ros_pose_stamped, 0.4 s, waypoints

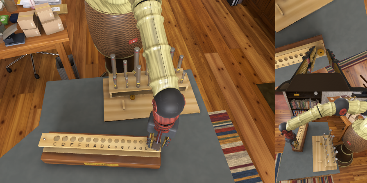R 822 -256 147, 0 0 -100, 74 67 0, 39. Camera 1012 -478 860, -49 32 -81, 52 85 2
pose: {position: {x: 0.8215, y: -0.2564, z: 0.1474}, orientation: {x: 0.404, y: 0.915, z: 0.000, w: 0.002}}
gripper: {position: 0.0390}

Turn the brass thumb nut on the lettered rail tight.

pose: {position: {x: 0.8211, y: -0.2558, z: 0.1476}, orientation: {x: 0.288, y: 0.957, z: 0.000, w: 0.000}}
gripper: {position: 0.0001}
